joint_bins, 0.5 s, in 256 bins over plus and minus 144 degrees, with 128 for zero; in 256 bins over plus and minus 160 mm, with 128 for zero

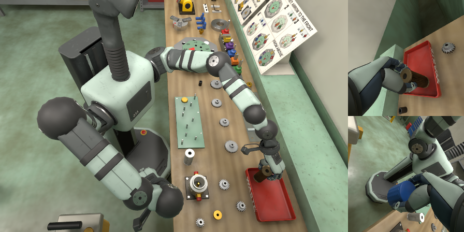R joints 162 14 -7 102 -27 -93 -136, 360 -256 182, 0 0 -100, -91 41 0, 51, tips 12 6 105, 18 69 105, 3 70 105, -10 65 102. L joints 118 4 49 56 40 -20 -42, 680 49 95, 0 0 -100, -94 33 0, 30, tips 13 -17 105, 18 -61 106, 3 -60 106, -10 -54 102. Torso joints 587. Base. Camera 504 -369 845, -28 49 -83, 84 54 4

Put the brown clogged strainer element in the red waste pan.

128 128 128 128 128 128 128 115 128 128 128 128 128 128 128 128 128 128 128 128 127 128 128 129 127 130 129 102 127 144 132 129 117 130 128 122 130 128 127 128 128 128 128 128
